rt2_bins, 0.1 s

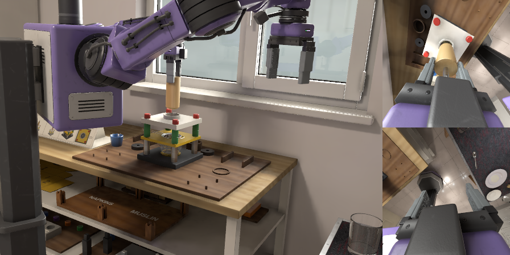R 451 -400 419, 0 0 -100, 0 -100 0, 94. L 497 215 334, 0 0 -100, -80 -61 0, 53. Base. Camera -255 -1058 515, 54 81 -24, 84 -54 4

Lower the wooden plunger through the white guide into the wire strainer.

0 128 128 128 128 128 128 0 127 129 122 127 127 128 138 128 128 128
